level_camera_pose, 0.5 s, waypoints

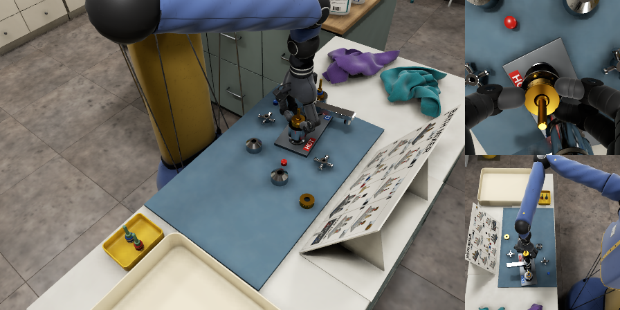R 133 790 828, 0 100 0, -48 0 88, 30, tips 0 -29 159, 15 22 160, -15 24 159. Camera 885, -5 74 67, 100 7 0
R533697457500600500452500588030t500500500i500500500m500500500

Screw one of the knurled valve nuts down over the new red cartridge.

R533697457500600500452500588036t500497500i500504500m500503500
